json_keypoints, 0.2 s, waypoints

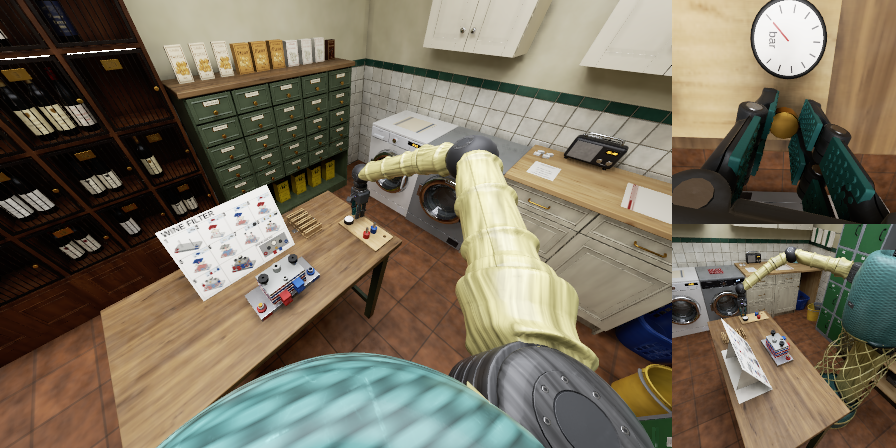R 877 -466 45, 0 0 -100, 100 9 0, 22. Base. Camera 126 -33 812, 66 -27 -70, -38 -92 0
{"arm": {"points": [876.8, -466.0, 165.4, 855.7, -468.2, 45.4, 897.6, -464.5, 45.4]}, "base": [0.0, 0.0, 0.000]}

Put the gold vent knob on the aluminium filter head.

{"arm": {"points": [871.5, -462.1, 189.4, 855.3, -464.4, 69.4, 887.5, -460.4, 69.4]}}
